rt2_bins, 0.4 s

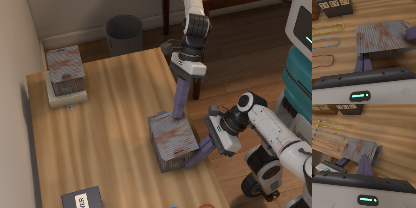R 476 -135 116, 39 35 -85, 0 -93 -38, 0. L 493 -22 22, 64 -10 -76, -16 -99 0, 2. Base. Camera 847 561 1083, -26 -59 -76, -90 43 -2

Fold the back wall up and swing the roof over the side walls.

0 128 128 128 128 128 128 255 128 128 128 128 128 128 216 128 128 128
